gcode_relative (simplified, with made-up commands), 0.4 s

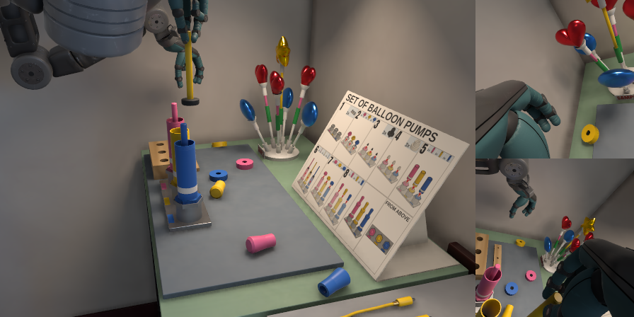R 420 -33 1190, 1 -1 -100, 58 82 0, 4, tips 15 37 124, 25 57 125, 5 55 125, -10 42 56. L 477 350 1014, 0 -1 -100, -81 -58 1, 56, tips 15 -11 125, 23 -82 126, 6 -83 125, -10 -40 66. Base. Camera 280 -912 1285, 25 89 -38, 96 -27 -1

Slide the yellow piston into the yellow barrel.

T1 G91 G1 X-17.0 Y49.5 Z-43.1 A0.1 B-0.1 C3.1 S0.0
T2 G91 G1 X0.0 Y0.0 Z0.0 A0.0 B0.0 C0.0 S56.8
